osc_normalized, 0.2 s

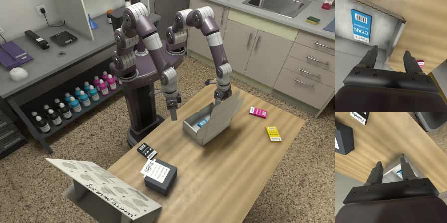R 447 -176 175, 19 0 -98, -79 60 -15, 49. L 534 109 114, 16 2 -99, -13 99 0, 72. Base. Camera 977 -658 993, -51 43 -74, 65 76 -1

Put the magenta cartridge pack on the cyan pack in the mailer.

[-0.001, 0.003, 0.001, 0.000, 0.000, 0.000, -0.04, 0.011, 0.357, 0.010, 0.009, -0.041, 0.127, -0.61, 0.000, 0.000, 0.000]
